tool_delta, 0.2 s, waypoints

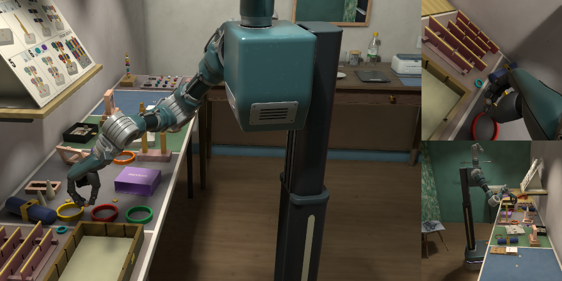R -330 622 957, 0 100 0, -100 0 -3, 10, tips 15 34 125, 24 60 125, 6 58 125, -10 41 60, -22 40 54. Base. Camera 707, 0 42 91, 100 0 0

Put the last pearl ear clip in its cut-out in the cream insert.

R489531454500500501490t501506498i499497499m500497499r500500500l500500501 B500499500
